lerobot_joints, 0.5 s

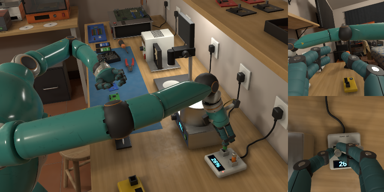R joints 122 38 -96 43 -79 69 -67, 752 -153 89, 33 -1 -95, 13 -99 5, 3, tips 0 -11 145, 12 8 146, -12 10 146. L joints 72 79 -52 133 -133 -19 -68, 413 16 271, 14 -96 23, -96 -20 -22, 21, tips 0 19 145, 12 -18 146, -12 -19 147. Torso joints 394. Camera 389 -846 747, 12 84 -53, 98 -19 -7
{"right_j1.pos": 121.5, "right_j2.pos": 38.0, "right_j3.pos": -96.4, "right_j4.pos": 42.9, "right_j5.pos": -79.2, "right_j6.pos": 68.6, "right_j7.pos": -66.6, "right_grip.pos": 2, "right_thumb_x.pos": 0.0, "right_thumb_y.pos": -10.5, "right_thumb_z.pos": 144.9, "right_index_x.pos": 11.5, "right_index_y.pos": 8.4, "right_index_z.pos": 146.3, "right_middle_x.pos": -11.5, "right_middle_y.pos": 10.2, "right_middle_z.pos": 146.3, "left_j1.pos": 72.1, "left_j2.pos": 79.3, "left_j3.pos": -51.6, "left_j4.pos": 132.7, "left_j5.pos": -132.8, "left_j6.pos": -19.5, "left_j7.pos": -67.6, "left_grip.pos": 16, "left_thumb_x.pos": 0.0, "left_thumb_y.pos": 19.1, "left_thumb_z.pos": 145.1, "left_index_x.pos": 11.5, "left_index_y.pos": -18.3, "left_index_z.pos": 146.4, "left_middle_x.pos": -11.5, "left_middle_y.pos": -18.9, "left_middle_z.pos": 146.8, "t1.pos": 393.5}

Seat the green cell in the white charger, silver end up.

{"right_j1.pos": 121.0, "right_j2.pos": 37.9, "right_j3.pos": -96.5, "right_j4.pos": 43.2, "right_j5.pos": -79.4, "right_j6.pos": 67.8, "right_j7.pos": -66.2, "right_grip.pos": 0, "right_thumb_x.pos": 0.0, "right_thumb_y.pos": -3.2, "right_thumb_z.pos": 141.6, "right_index_x.pos": 11.5, "right_index_y.pos": 1.9, "right_index_z.pos": 143.7, "right_middle_x.pos": -11.5, "right_middle_y.pos": 4.4, "right_middle_z.pos": 143.9, "left_j1.pos": 72.1, "left_j2.pos": 79.3, "left_j3.pos": -51.6, "left_j4.pos": 132.7, "left_j5.pos": -132.8, "left_j6.pos": -19.5, "left_j7.pos": -67.6, "left_grip.pos": 17, "left_thumb_x.pos": 0.0, "left_thumb_y.pos": 19.2, "left_thumb_z.pos": 145.1, "left_index_x.pos": 11.5, "left_index_y.pos": -18.1, "left_index_z.pos": 146.3, "left_middle_x.pos": -11.5, "left_middle_y.pos": -18.7, "left_middle_z.pos": 146.8, "t1.pos": 393.6}
